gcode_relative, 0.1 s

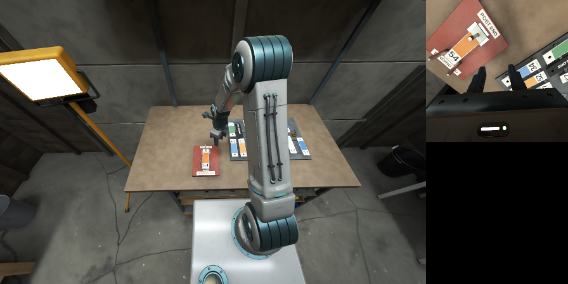R 495 103 122, 0 0 -100, 84 -54 0, 43. Base. Camera -3 148 795, 59 -2 -81, -3 -100 0

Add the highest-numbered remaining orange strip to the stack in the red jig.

G91 G1 X-0.6 Y-11.6 Z-3.9 A0.0 B0.0 C9.0 S43.0
